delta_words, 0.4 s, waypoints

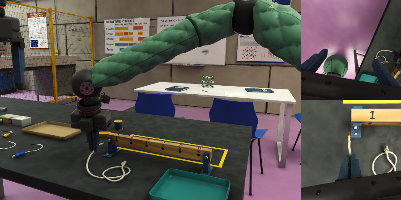R -176 297 743, 2 98 18, 98 1 -18, 3. L -300 56 472, 0 100 0, 35 0 94, 110. Camera 1202, 0 19 98, 100 -1 0

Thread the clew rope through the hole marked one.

R right 39 up 5 near 17 tipaway 3 ccw 8 tipright 1 close 3 L left 1 down 1 tipaway 0
